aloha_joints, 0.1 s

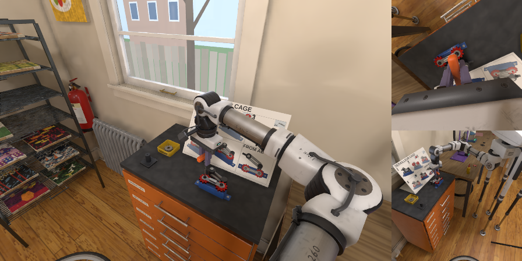R joints 63 98 -82 99 -81 97 -87, 739 -114 145, 0 0 -100, 83 56 0, 15. Torso joints 687. Base. Head -8 33. Camera 258 -12 593, 83 -12 -55, -14 -99 0
[1.097, 1.717, -1.426, 1.722, -1.406, 1.689, -1.519, 0.14, 0.687, 0.000, 0.000, 0.000, -0.138, 0.577]

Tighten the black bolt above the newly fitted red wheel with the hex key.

[1.098, 1.745, -1.453, 1.718, -1.383, 1.660, -0.994, 0.00, 0.686, 0.000, 0.000, 0.000, -0.138, 0.578]
